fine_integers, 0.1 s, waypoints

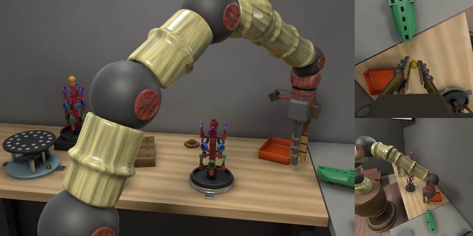R 438 -566 67, 0 0 -100, -76 65 -1, 19. Base. Camera -527 -82 606, 91 -14 -38, -15 -99 0
43791,-56640,6727,-13219,28476,-97,1940,0,0,0

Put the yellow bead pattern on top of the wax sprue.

44085,-50888,12005,-13099,28557,-107,1199,-8,1,-1
